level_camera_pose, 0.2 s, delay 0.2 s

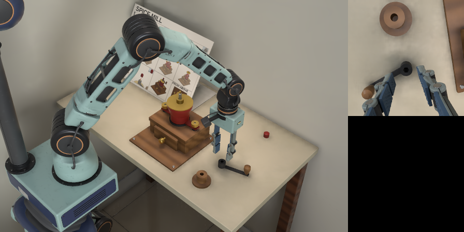R 168 1166 1162, 0 100 -1, -74 0 67, 42. Base. Camera 1240, 0 66 75, 100 0 0
R542791540500600499426500567042 B500500500

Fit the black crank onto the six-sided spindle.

R542793541500600499426500567042
